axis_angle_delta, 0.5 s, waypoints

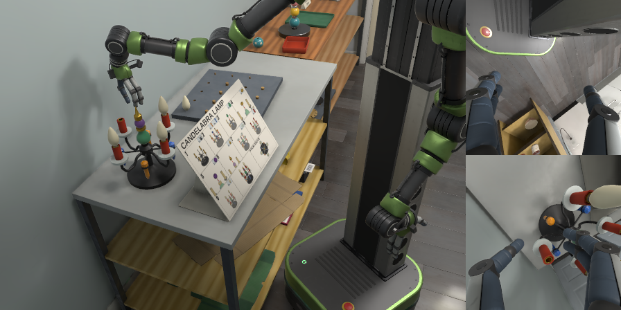R 585 -610 1018, -5 26 -96, -18 95 26, 62, tips 0 -40 146, 12 39 146, -12 39 147. L 20 221 665, -39 0 -92, -92 0 39, 126, tips 0 75 145, 12 -74 147, -12 -74 147. Base. Camera 943 753 1810, -38 -69 -62, -84 53 -7

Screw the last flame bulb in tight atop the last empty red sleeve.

right position: -17.3 -11.0 -7.5; rotation: -0.96 0.25 0.12 0.2; gripper: 6.2; thumb: 0.0 0.0 0.0; index: 0.0 0.0 0.0; middle: 0.0 0.1 0.0
left position: 0.0 0.0 0.0
base: 0.0 0.0 0.0
